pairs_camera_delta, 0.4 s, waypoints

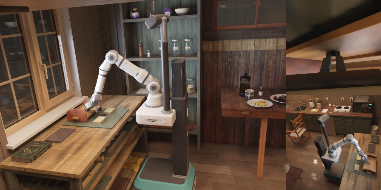R -494 131 2181, -50 48 72, -70 27 -66, 11. Base. Camera 839, -7 -95 -31

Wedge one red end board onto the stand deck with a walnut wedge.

position x=+10 y=-127 z=+47 rotation rx=-20.7 ry=+8.6 rz=+13.1 grip=-10 | base forward=+0 left=+0 turn_left=+0.0
